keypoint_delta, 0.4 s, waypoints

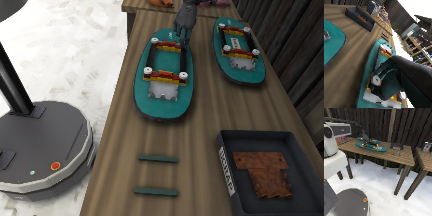R 136 415 747, 0 100 0, -28 0 -96, 24, tips 15 28 122, 24 67 123, 6 67 123, -8 28 65, -17 31 57. Base. Camera 1338, 8 73 68, 99 -10 0

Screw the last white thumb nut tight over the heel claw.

R500497500470500507529500496t500496500i500502500m500504500r500500501l500500500 B500500500
